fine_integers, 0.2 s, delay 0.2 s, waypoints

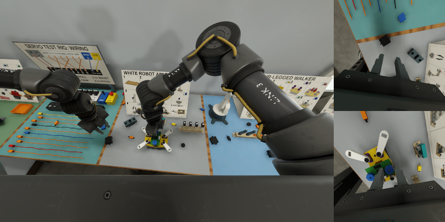R 382 59 909, 0 0 -100, 96 -28 0, 31. L 378 326 945, 0 -1 -100, 88 -48 0, 32. Base. Head 0 55. Camera 122 0 1471, 57 0 -82, 0 -100 0
38182,5913,90875,25166,18774,-3,3080,37751,32587,94476,26993,16009,-83,3236,0,0,0,15,9591

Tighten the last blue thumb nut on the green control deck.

38173,5950,90906,13753,28214,4,3080,37839,32539,94580,26992,16010,-81,3236,39,0,0,61,9585
